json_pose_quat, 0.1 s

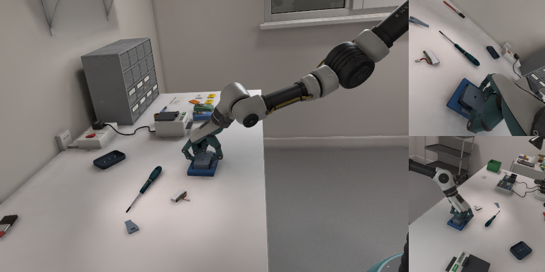R 520 -591 769, 0 0 -100, 68 -73 0, 31, tips 16 17 107, 16 80 110, 6 45 63, -10 43 56, -22 41 51. Camera 973 99 1249, -50 -75 -43, -80 59 -9
{"arm": {"position": [0.520, -0.591, 0.769], "rotation": [0.001, 0.931, 0.364, 0.002], "gripper": 0.031, "thumb": [0.016, 0.017, 0.107], "index": [0.016, 0.080, 0.110], "middle": [0.006, 0.045, 0.063], "ring": [-0.010, 0.043, 0.056], "little": [-0.022, 0.041, 0.051]}}

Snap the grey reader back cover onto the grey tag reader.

{"arm": {"position": [0.520, -0.591, 0.767], "rotation": [0.001, 0.931, 0.364, 0.001], "gripper": 0.036, "thumb": [0.015, 0.012, 0.111], "index": [0.015, 0.082, 0.115], "little": [-0.021, 0.041, 0.051]}}
